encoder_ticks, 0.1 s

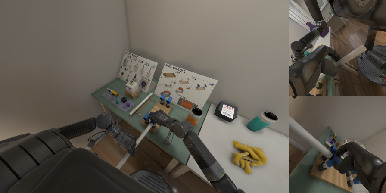R joints 26 11 -53 94 45 -40 -34, 412 134 106, 31 34 -89, 17 90 40, 21, tips 14 30 124, 24 66 125, 7 66 124, -10 43 56, -22 42 51. L joints -21 57 -12 130 89 -62 -75, 183 179 108, 4 -22 -97, 16 97 -21, 15, tips 16 -33 123, 24 -62 125, 8 -63 125, -10 -43 56, -22 -42 51. Torso joints 386. Base. Head 26 46. Camera 63 37 699, 63 30 -72, 44 -90 0
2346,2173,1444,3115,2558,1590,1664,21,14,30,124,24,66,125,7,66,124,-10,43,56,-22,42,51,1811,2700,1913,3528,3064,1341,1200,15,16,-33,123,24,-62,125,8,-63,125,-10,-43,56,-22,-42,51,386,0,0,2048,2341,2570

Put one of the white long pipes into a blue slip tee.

2345,2172,1444,3115,2558,1591,1664,6,21,63,110,21,47,118,6,50,117,-10,42,56,-22,42,51,1828,2694,1905,3522,3063,1334,1204,0,19,-60,111,22,-48,120,6,-49,118,-10,-42,56,-21,-41,51,386,0,0,2048,2341,2570
